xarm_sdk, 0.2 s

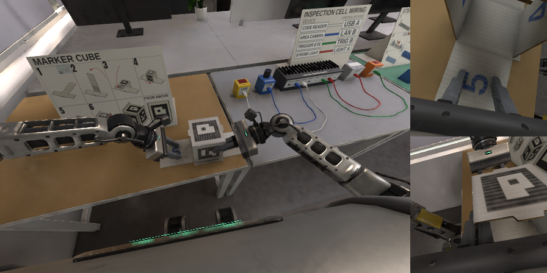R 330 -81 820, -2 93 -36, 100 3 2, 2. L 378 56 758, 6 -54 -84, -99 -11 0, 44. Base. Head -9 55. Camera 110 -11 1213, 57 -9 -82, -16 -99 0
right.set_servo_cartesian([329.7, -81.3, 819.8, 177.4, -69.1, 94.2])
right.set_gripper_position(17)
left.set_servo_cartesian([377.7, 55.6, 758.1, -179.8, -32.9, -83.6])
left.set_gripper_position(340)
base.move(0.0, 0.0, 0.0)
head.move(-9.1, 55.0)

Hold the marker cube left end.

right.set_servo_cartesian([328.6, -81.1, 816.2, 177.5, -69.1, 94.0])
right.set_gripper_position(1)
left.set_servo_cartesian([376.4, 56.0, 750.4, -180.0, -32.1, -83.6])
